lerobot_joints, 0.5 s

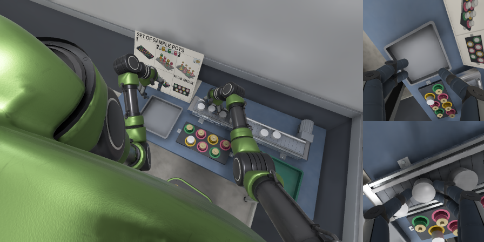R joints -32 32 51 34 -59 120, 573 152 85, 0 0 -100, -17 -98 0, 35, tips 0 -27 146, 12 25 147, -12 25 147. L joints 41 1 115 36 -96 125, 426 431 202, 0 0 -100, 91 -42 0, 53, tips 0 35 145, 12 -34 147, -12 -35 146. Torso joints 824. Base. Camera 85 35 928, 36 23 -91, 55 -84 0
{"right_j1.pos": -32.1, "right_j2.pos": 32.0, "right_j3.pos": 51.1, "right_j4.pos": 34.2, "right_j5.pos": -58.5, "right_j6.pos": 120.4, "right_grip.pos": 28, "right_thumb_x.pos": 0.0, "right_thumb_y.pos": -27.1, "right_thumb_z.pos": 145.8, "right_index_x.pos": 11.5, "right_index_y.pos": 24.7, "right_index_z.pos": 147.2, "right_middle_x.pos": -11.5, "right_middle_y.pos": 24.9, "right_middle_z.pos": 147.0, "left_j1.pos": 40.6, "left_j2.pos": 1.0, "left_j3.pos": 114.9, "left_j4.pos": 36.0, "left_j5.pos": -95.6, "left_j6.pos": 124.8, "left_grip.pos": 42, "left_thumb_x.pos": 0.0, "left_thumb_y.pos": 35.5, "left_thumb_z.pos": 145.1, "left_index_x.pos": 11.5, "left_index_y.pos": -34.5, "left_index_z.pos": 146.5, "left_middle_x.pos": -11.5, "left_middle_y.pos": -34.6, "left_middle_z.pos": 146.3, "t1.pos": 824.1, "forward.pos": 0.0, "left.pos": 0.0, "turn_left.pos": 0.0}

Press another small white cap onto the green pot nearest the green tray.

{"right_j1.pos": -32.1, "right_j2.pos": 30.1, "right_j3.pos": 58.4, "right_j4.pos": 32.5, "right_j5.pos": -63.1, "right_j6.pos": 123.8, "right_grip.pos": 13, "right_thumb_x.pos": 0.0, "right_thumb_y.pos": 4.9, "right_thumb_z.pos": 131.6, "right_index_x.pos": 11.5, "right_index_y.pos": 0.5, "right_index_z.pos": 137.4, "right_middle_x.pos": -11.5, "right_middle_y.pos": 0.7, "right_middle_z.pos": 138.1, "left_j1.pos": 40.6, "left_j2.pos": 0.9, "left_j3.pos": 114.9, "left_j4.pos": 36.1, "left_j5.pos": -95.6, "left_j6.pos": 124.8, "left_grip.pos": 42, "left_thumb_x.pos": 0.0, "left_thumb_y.pos": 35.7, "left_thumb_z.pos": 145.1, "left_index_x.pos": 11.5, "left_index_y.pos": -35.3, "left_index_z.pos": 146.6, "left_middle_x.pos": -11.5, "left_middle_y.pos": -35.7, "left_middle_z.pos": 146.3, "t1.pos": 824.0, "forward.pos": 0.0, "left.pos": 0.2, "turn_left.pos": 0.0}
